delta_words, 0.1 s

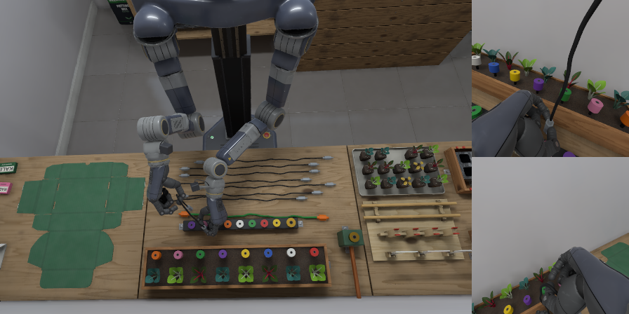R -207 817 171, 58 67 -47, -63 0 -78, 0, tips 17 38 106, 19 56 108, 6 43 74, -10 40 66, -21 39 60. L -176 1065 140, -57 68 -47, -62 3 78, 3, tips 18 -34 106, 19 -58 108, 6 -45 63, -10 -42 56, -22 -42 51. Base. Camera 1143, -5 93 37, 100 5 0

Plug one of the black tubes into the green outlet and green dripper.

R right 0t500500499i500500500m499500500r500500500l501500500 L right 18 up 7 away 5 tipaway 2 cw 2 tipright 4 close 3t500493496i501507496m500500500r499498499l501501500 B500500500
